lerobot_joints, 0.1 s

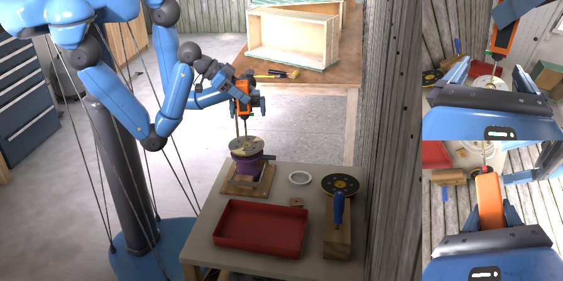R joints -36 19 137 -10 -109 6, 489 39 1143, 68 29 -67, -39 92 0, 46. L joints 12 -9 120 83 -77 112, 468 79 1057, 45 -89 -3, -89 -45 0, 94. Torso joints 684. Base. Camera 1063 -1038 1720, -48 71 -51, 86 50 -11
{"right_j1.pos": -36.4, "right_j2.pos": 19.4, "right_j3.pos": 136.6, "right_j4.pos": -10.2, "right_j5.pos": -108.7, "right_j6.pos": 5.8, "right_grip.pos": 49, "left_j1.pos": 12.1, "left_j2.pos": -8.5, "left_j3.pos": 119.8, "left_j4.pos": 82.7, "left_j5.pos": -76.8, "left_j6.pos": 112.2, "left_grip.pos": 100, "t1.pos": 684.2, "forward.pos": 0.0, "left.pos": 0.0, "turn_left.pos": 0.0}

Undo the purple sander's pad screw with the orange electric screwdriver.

{"right_j1.pos": -36.4, "right_j2.pos": 19.4, "right_j3.pos": 136.9, "right_j4.pos": -10.3, "right_j5.pos": -108.9, "right_j6.pos": 5.7, "right_grip.pos": 39, "left_j1.pos": 8.4, "left_j2.pos": -19.2, "left_j3.pos": 128.6, "left_j4.pos": 74.4, "left_j5.pos": -63.9, "left_j6.pos": 114.4, "left_grip.pos": 100, "t1.pos": 684.3, "forward.pos": -0.1, "left.pos": 0.2, "turn_left.pos": 0.0}
